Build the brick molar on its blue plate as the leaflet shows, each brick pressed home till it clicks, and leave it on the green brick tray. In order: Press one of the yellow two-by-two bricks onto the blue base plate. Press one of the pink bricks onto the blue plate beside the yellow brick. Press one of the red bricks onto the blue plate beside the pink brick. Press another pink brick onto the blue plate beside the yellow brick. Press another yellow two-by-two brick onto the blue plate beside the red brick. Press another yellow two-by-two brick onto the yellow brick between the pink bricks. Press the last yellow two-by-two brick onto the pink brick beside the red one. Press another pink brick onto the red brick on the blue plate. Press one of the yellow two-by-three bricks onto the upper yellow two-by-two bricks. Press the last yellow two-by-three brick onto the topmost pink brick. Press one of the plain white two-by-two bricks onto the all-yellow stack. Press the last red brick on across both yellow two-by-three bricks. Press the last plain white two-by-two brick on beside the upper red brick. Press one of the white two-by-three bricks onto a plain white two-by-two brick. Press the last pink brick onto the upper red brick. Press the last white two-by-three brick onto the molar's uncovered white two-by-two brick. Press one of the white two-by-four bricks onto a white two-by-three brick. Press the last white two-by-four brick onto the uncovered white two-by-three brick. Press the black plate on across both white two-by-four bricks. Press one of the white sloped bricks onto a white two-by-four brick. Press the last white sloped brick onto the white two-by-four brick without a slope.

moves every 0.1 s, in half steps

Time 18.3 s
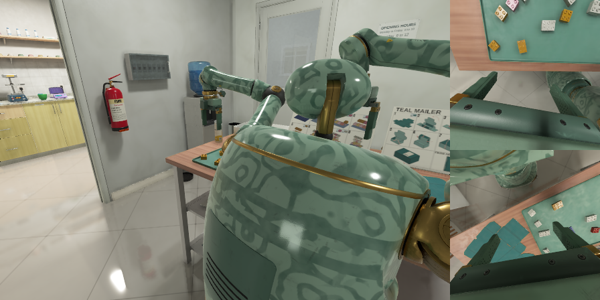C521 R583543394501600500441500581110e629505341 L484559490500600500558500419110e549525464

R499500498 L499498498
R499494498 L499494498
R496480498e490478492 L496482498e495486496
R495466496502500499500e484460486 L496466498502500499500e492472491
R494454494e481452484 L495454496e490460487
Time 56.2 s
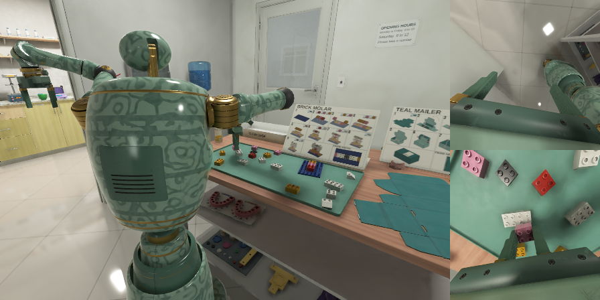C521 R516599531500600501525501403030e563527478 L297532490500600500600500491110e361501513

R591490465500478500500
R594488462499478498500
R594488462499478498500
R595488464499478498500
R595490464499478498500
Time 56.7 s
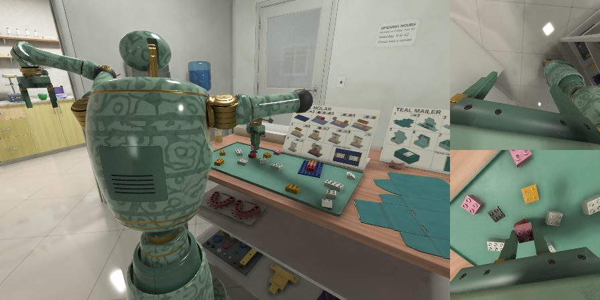C521 R542596521500600501546501411030e574528456 L297532490500600500600500491110e361501513

R595492464499478498500
R597494463500478500500
R597496463500478500500
R597498463499478498500
R597500463499478498500
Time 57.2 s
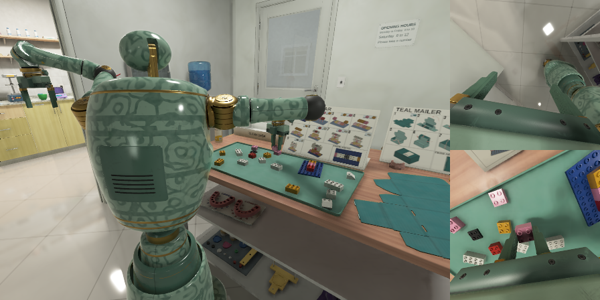C521 R569595511500600501563501422030e577532439 L297532490500600500600500491110e361501513

R595502464499476498500
R595504464499476498500
R595506464500478500500
R594510465500478500500
R586512468501478497500
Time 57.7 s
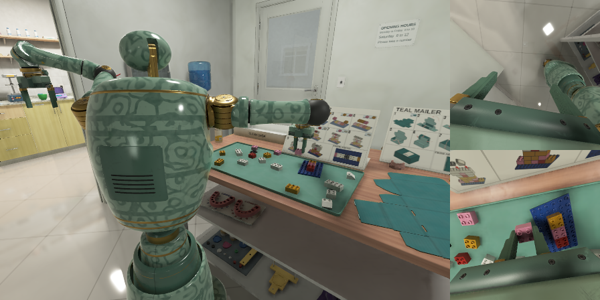C521 R595597501499600500578501438030e577534431 L297532490500600500600500491110e361501513

R578510470501478497500
R559508477499480498500
R539506487499484498500
R519508493
R505510497502498499500
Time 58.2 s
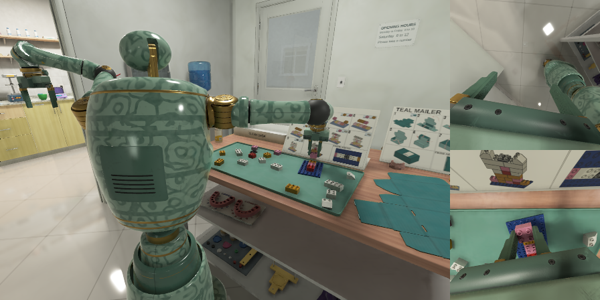C521 R609599496500600500587500451030e577534431 L298532490500600500600500491110e361501513

R500508500
R500502500
hold
hold
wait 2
R500508500
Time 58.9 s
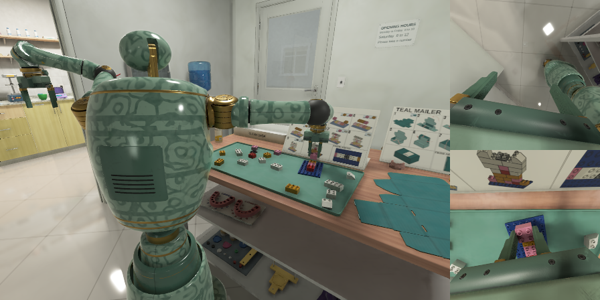C521 R610600496501600501587500451030e577534431 L297532490500600500600500491110e361501513

R500516500
R500516500
R499514498
R498512497
R498510497
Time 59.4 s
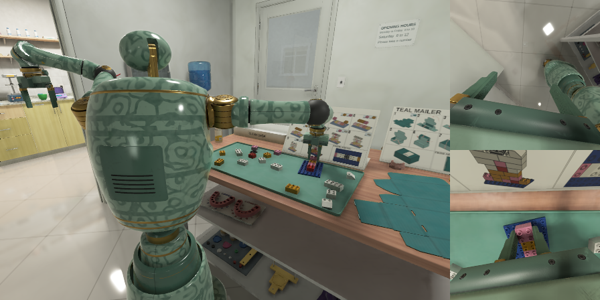C521 R610605496501600501587500451030e577534432 L297532490500600500600500491110e361501513

R499510498
R501512497
R499518498
R499524498
R499520498
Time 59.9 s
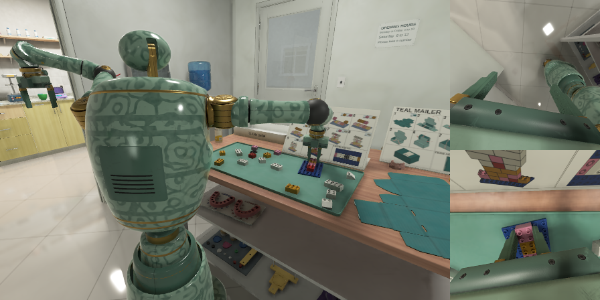C521 R610607496501600501587500451030e577534433 L297532490500600500600500491110e362501513

hold
hold
hold
R499510498
R499502498500500500518
R499500498
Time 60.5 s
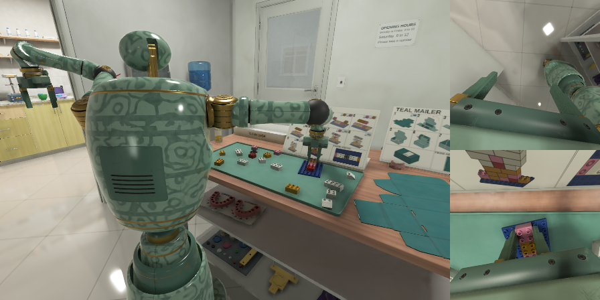C521 R610607496501600501587500451030e577534432 L297532490500600500600500491110e361501513

hold
hold
R500494500
R500478500
R494462501
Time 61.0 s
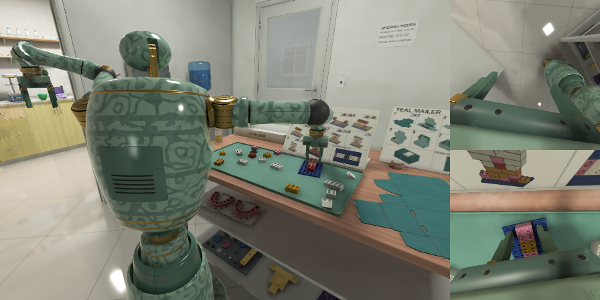C521 R610605496501600501587500451048e577534431 L298532490500600500600500491110e361501513

R472466508500496500500
R448478518500492500500
R427486527498488501500
R416488528498486501500
R409486531500486500500
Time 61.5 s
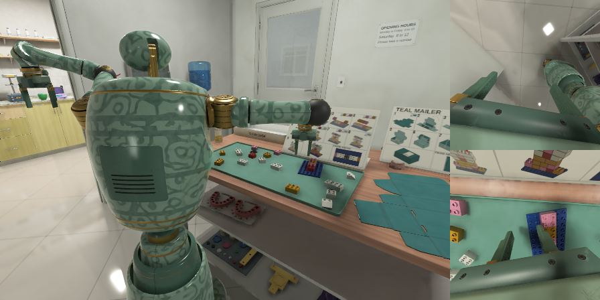C521 R594599501501600501591499459048e577534430 L298532490500600500600500491110e361501513

R406486530501486502500
R403488534501486502500
R405492533499486503500
R402494532498486501500
R401494533500486500500
